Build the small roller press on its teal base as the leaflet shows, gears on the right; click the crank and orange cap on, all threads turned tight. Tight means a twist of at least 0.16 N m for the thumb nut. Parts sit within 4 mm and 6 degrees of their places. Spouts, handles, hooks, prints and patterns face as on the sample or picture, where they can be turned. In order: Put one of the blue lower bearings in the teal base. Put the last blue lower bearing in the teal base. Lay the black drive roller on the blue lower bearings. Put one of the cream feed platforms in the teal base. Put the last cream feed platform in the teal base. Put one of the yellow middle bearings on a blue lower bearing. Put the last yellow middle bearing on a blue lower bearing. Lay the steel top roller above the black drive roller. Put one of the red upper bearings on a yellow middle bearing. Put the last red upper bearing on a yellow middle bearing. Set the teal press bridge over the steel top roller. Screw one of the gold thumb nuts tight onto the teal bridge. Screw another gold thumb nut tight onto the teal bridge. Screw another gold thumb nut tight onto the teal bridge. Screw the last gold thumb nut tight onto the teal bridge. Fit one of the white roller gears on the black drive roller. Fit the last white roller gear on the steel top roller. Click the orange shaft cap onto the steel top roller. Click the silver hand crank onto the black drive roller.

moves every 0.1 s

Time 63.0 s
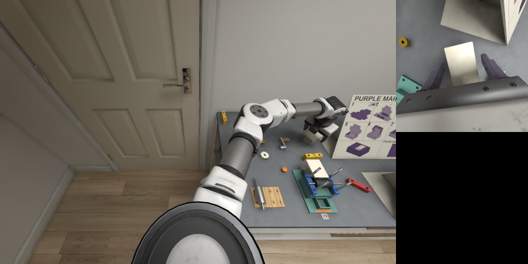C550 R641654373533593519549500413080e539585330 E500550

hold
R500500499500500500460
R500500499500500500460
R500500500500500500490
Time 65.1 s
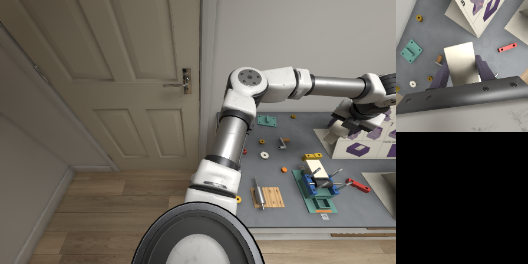C550 R633614347524593526573500432055e528558333 E500550

R489466453498484502500
R488472450499484501500
R487477448499484501500
R488486449500486501500e510495494
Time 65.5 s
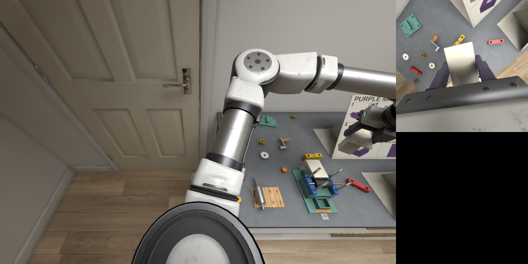C550 R627601327517594530587500451055e530547329 E500550

R489493453500487500500e512503496
R490502455500487500500e513501495
R489508455500486500500
R489522458501484500500
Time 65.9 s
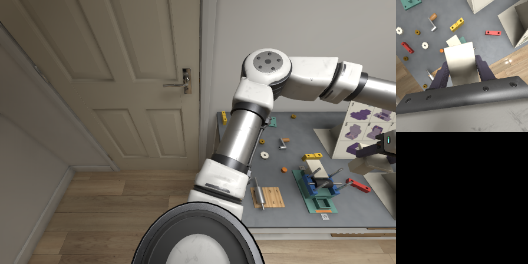C550 R623601307511594533595500469055e535547326 E500550

R491537465501482500500
R495548479501483500500
R497550492501485500500
R498542499501489500500
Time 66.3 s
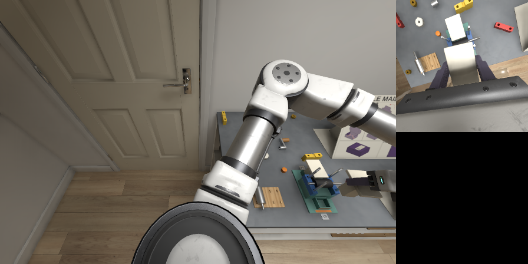C550 R620616297503593537600501490055e543553324 E500550

R499530501501492500500
R500516500
hold
R500500500
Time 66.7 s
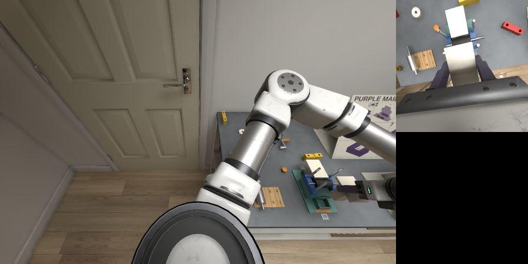C550 R620627297499593538600501500055e546556324 E500550

hold
R500501500
R500509500
R501519500499500500500
R501528501
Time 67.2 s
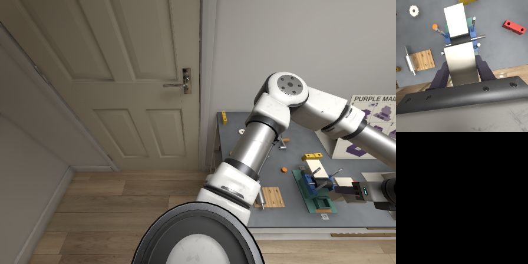C550 R620631298500593537600501500055e546559324 E500550

R500533501
R500530500
R500524499
R500516500
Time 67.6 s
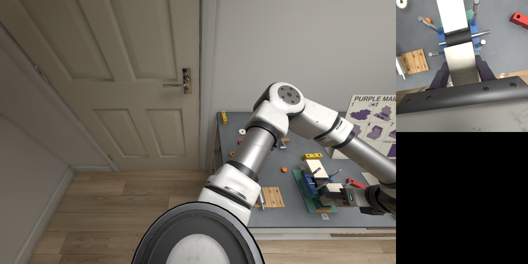C550 R620644298499593537600501500055e548565324 E500550

R500511500
hold
hold
hold
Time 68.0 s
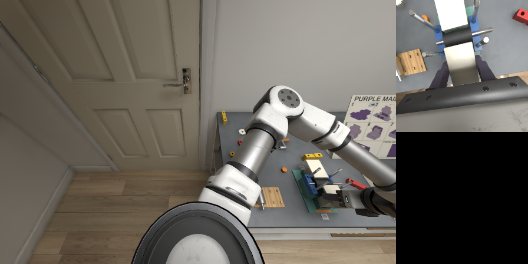C550 R620647298500593537600501500055e548567324 E500550

R500504500
R500508500
R500510500
R500509500
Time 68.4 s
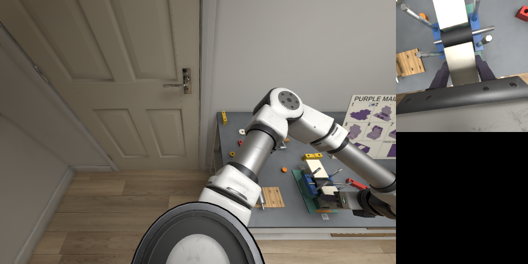C550 R620650298499593537600501500055e549568324 E500550

R500506500
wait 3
R500500500500500500513
hold
hold
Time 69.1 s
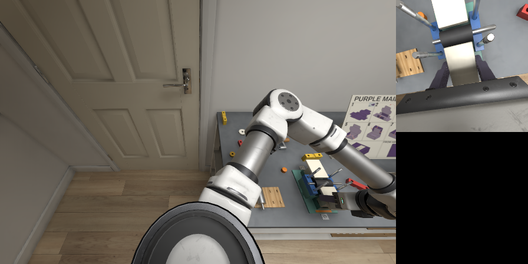C550 R620651298500593537600501500055e549569324 E500550

hold
hold
hold
hold
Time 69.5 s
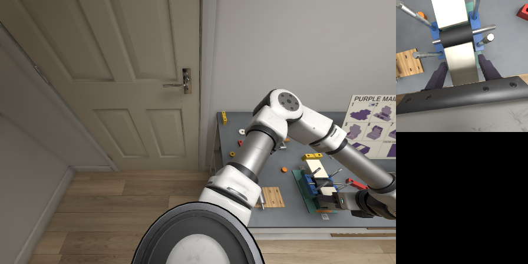C550 R620651298500593537600501500068e549569324 E500550

hold
R500489497
R500476494
R500461495
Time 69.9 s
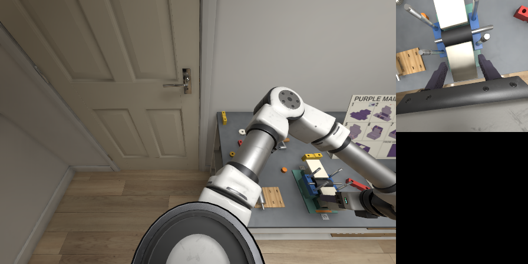C550 R620646296500593537600500500068e549567324 E500550

R500452499500499500526
R503452510498499500500
R506460523495499500500
R510477539493499499500
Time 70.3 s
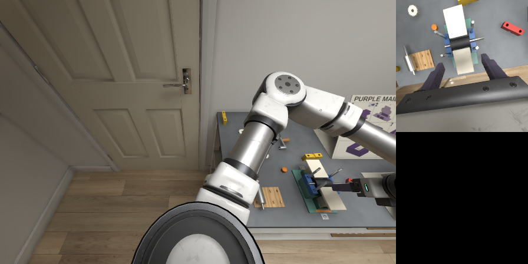C550 R621627301499594534600500501088e544558325 E500550

R513494550491498499500
R515507555490498499500
R515515554489498499500
R514522552490498499500
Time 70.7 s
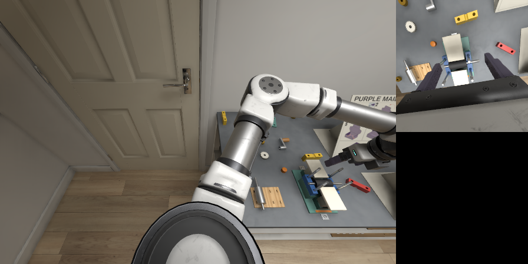C550 R627628322500598520600500504094e539563329 E500550

R513528549490498499500
R512531545490498499500
R511531541491498499500
R510526533493498499500
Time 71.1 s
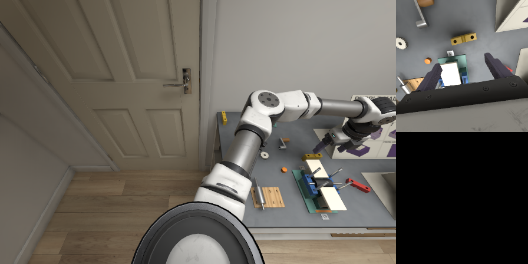C550 R632640342500600505600500507094e543574328 E500550

R508519523495499500500
R504510511
R501504504
R500501501
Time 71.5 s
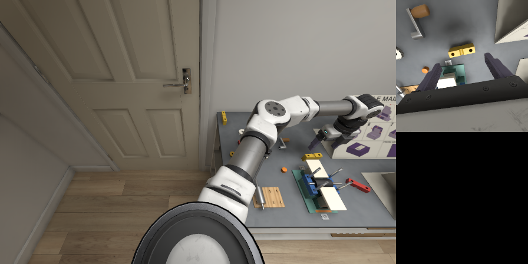C550 R634645348500600500600500508094e547578326 E500550

hold
R500501499
R500509499
R499517500500500499500
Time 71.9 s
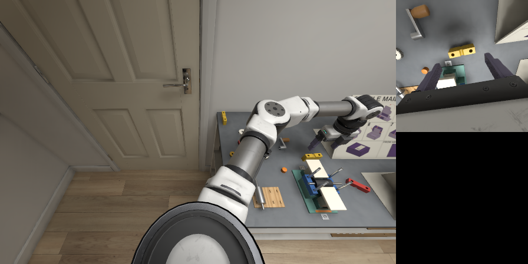C550 R634647348500600500600500508094e547579326 E500550

R499524500
R499525500
R500525499
R500523500
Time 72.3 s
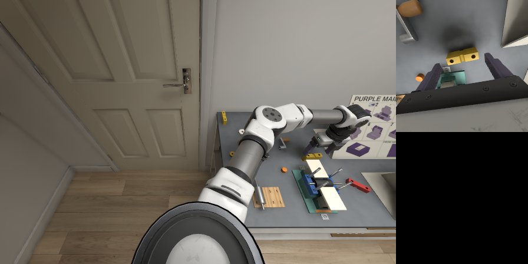C550 R633657348501600500600499508094e547584326 E500550

R500521500
R500518500
R500511499
hold
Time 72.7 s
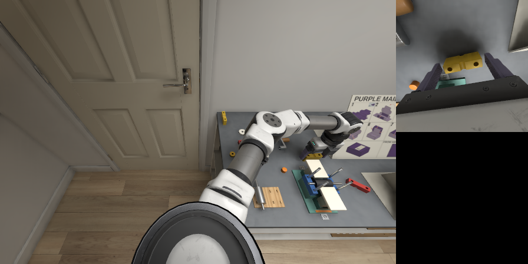C550 R633665348501600500600499508094e547588325 E500550

hold
hold
R500500501500500500460
R500500500500500500460
R500500500500500500460
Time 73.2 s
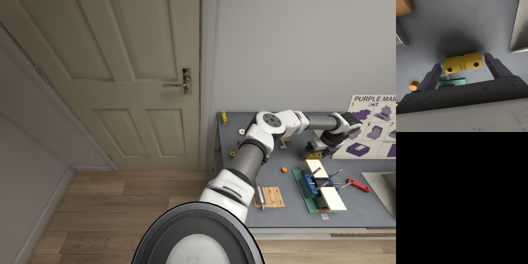C550 R633665348501600500600499508094e547588325 E500550

hold
R500500500500500500460
R500500500500500500490
R500500500500500500490
R500500500500500500490
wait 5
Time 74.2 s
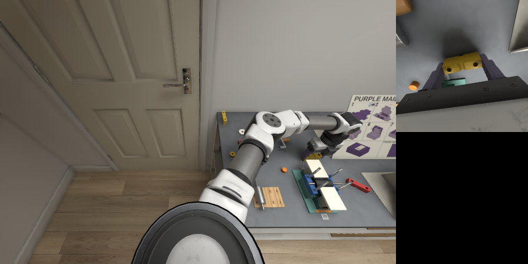C550 R633665348501600500600499508075e547588325 E500550

R500488500
R500475499
R499462496500505500500
R498456492500513500500
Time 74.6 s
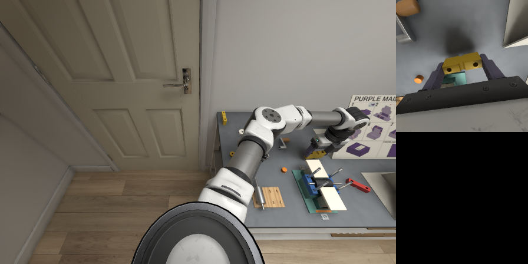C550 R633656347501600500600499505075e546583326 E500550

R497454485500526500500
R497455477500537500500
R496457472500544501500
R495459470500546501500
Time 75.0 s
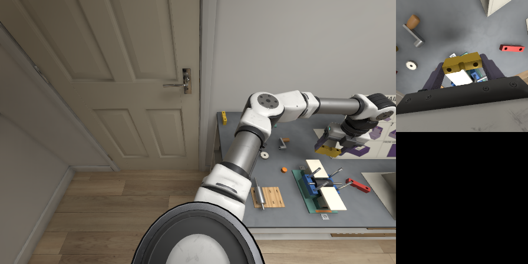C550 R632637339501600500590499457075e542573329 E500550

R495464470500545500500
R495471471500542500500
R495482473500535501500
R496491475500528501500
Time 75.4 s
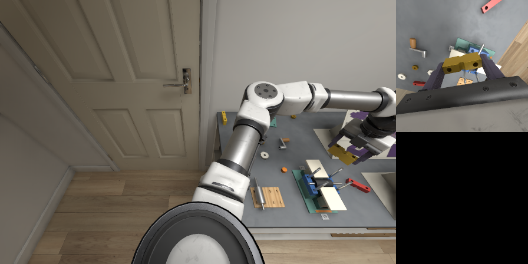C550 R630624326501600500550500413075e539567329 E500550

R496497472499528500500e499503501
R495499468499530500500
R495500471500527500500
R497499478500521500500
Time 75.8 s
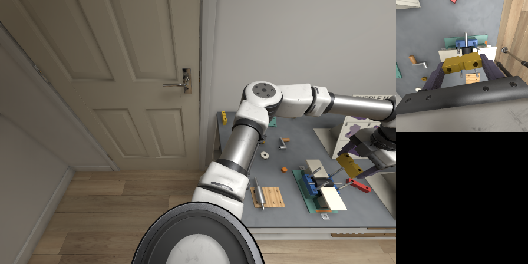C550 R628623314500600500511500401075e539567330 E500550

R498500488500512500500
hold
R500500500
R500500500499500500500
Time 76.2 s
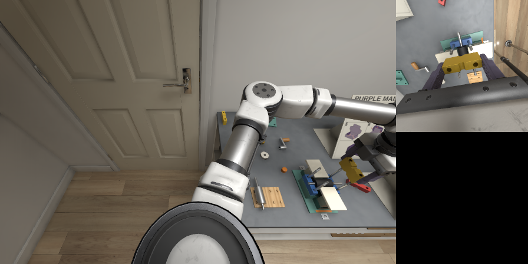C550 R627623311500600500500500400075e539567330 E500550

hold
hold
hold
R502501500
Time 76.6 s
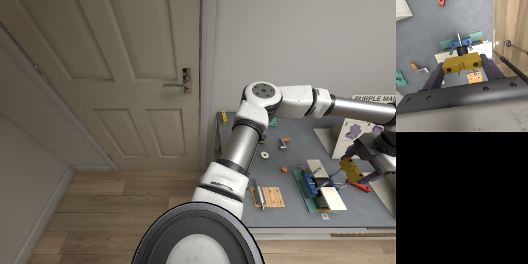C550 R627623311500600499500499400075e539567330 E500550

R504502500501500500500
R505504500
R505504500
R504504500
